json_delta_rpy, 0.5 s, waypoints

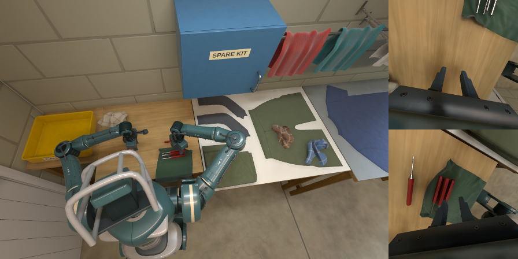R 353 -169 93, -19 1 -98, -78 -62 14, 27. L 405 93 94, 0 2 -100, -100 -1 0, 34. Base. Camera -56 -201 1080, 49 -6 -87, -9 -100 2

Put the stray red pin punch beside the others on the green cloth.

{"right": {"position": {"x": 99.0, "y": 46.0, "z": -32.7}, "rotation": {"roll": -0.3, "pitch": -9.5, "yaw": -30.8}}, "left": {"position": {"x": -0.3, "y": 0.1, "z": 0.0}, "rotation": {"roll": 0.0, "pitch": -0.1, "yaw": 0.0}}}
